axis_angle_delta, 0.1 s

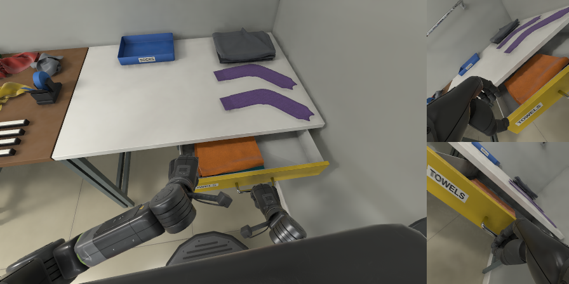R 264 -203 714, 26 0 -97, 97 -1 26, 0, tips 15 44 124, 21 52 125, 4 47 124, -13 51 122, -28 53 109. L 316 4 872, 20 -4 -98, -96 18 -21, 47, tips 15 -16 124, 21 -78 125, 4 -78 125, -12 -78 121, -27 -80 109. Base. Head -10 56. Camera 61 -13 1433, 55 -10 -83, -17 -99 0

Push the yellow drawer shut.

right position: 3.0 -0.1 0.1; rotation: -0.17 -0.97 0.17 0.4; thumb: 0.2 1.3 -0.5; index: -0.1 -0.9 -0.3; middle: 0.0 0.0 -0.1; ring: 0.0 0.0 0.0; little: 0.0 0.0 0.0
left position: 0.0 0.0 0.0; gripper: 4.8; thumb: 0.0 0.0 0.0; index: 0.0 0.0 0.0; middle: 0.0 -0.1 0.0; ring: 0.0 0.0 0.0; little: 0.0 0.0 0.0
base: 0.0 0.0 0.0
